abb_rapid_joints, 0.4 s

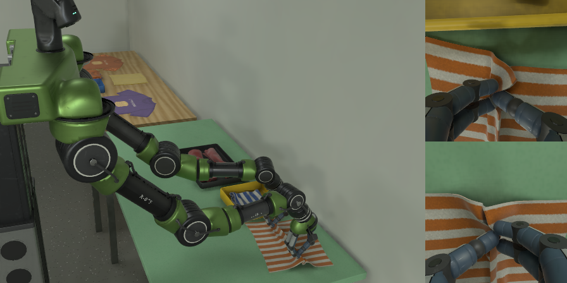R joints -7 37 58 -5 -59 -171, 737 -143 38, -6 0 -100, -100 0 6, 0, tips 0 -5 142, 12 6 144, -12 7 144. L joints -15 43 46 -8 -53 -166, 744 52 27, -6 0 -100, 100 -7 -6, 0, tips 0 5 142, 12 -6 144, -12 -7 144. Torso joints 657. Base. Camera 35 -1184 1014, 31 85 -43, 94 -33 3
T_ROB_R: MoveAbsJ [-7.4,37.2,58.2,-5.2,-59.0,-171.2], vmax, fine, tool0;
T_ROB_R: g_MoveTo 0.0;
T_ROB_R: Set_thumb [0.0,-5.5,142.0];
T_ROB_R: Set_index [11.5,5.8,143.9];
T_ROB_R: Set_middle [-11.5,6.6,144.4];
T_ROB_L: MoveAbsJ [-15.2,43.1,45.9,-7.9,-53.2,-166.3], vmax, fine, tool0;
T_ROB_L: g_MoveTo 0.0;
T_ROB_L: Set_thumb [0.0,5.0,141.9];
T_ROB_L: Set_index [11.5,-6.2,144.1];
T_ROB_L: Set_middle [-11.5,-6.6,144.5];
Set_torso [657.2];
Set_base [0.0,0.0,0.0];

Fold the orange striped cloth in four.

T_ROB_R: Set_thumb [0.0,5.7,136.3];
T_ROB_R: Set_index [11.5,-2.6,140.2];
T_ROB_R: Set_middle [-11.5,-1.8,140.5];
T_ROB_L: MoveAbsJ [-15.1,42.8,47.9,-7.7,-54.9,-166.7], vmax, fine, tool0;
T_ROB_L: Set_thumb [0.0,-5.7,136.7];
T_ROB_L: Set_index [11.5,3.8,140.1];
T_ROB_L: Set_middle [-11.5,2.5,140.2];
Set_base [0.0,-0.1,0.0];
